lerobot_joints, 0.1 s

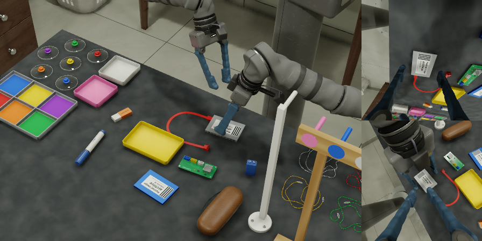R joints 53 32 -63 125 -148 103 -28, 411 1 135, 10 43 -90, 97 -23 0, 30. L joints 34 28 -47 117 92 -119 28, 441 62 50, 9 -30 -95, 96 29 0, 90. Camera 1415 740 1229, -53 -47 -71, -66 75 0
{"right_j1.pos": 52.8, "right_j2.pos": 32.0, "right_j3.pos": -62.8, "right_j4.pos": 125.1, "right_j5.pos": -147.6, "right_j6.pos": 102.6, "right_j7.pos": -28.2, "right_grip.pos": 24, "left_j1.pos": 33.6, "left_j2.pos": 28.3, "left_j3.pos": -47.1, "left_j4.pos": 116.8, "left_j5.pos": 92.2, "left_j6.pos": -118.8, "left_j7.pos": 27.9, "left_grip.pos": 73}

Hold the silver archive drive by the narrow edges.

{"right_j1.pos": 52.8, "right_j2.pos": 32.0, "right_j3.pos": -62.8, "right_j4.pos": 125.1, "right_j5.pos": -147.6, "right_j6.pos": 102.6, "right_j7.pos": -28.2, "right_grip.pos": 24, "left_j1.pos": 30.8, "left_j2.pos": 26.9, "left_j3.pos": -46.4, "left_j4.pos": 114.8, "left_j5.pos": 88.3, "left_j6.pos": -117.0, "left_j7.pos": 24.2, "left_grip.pos": 73}
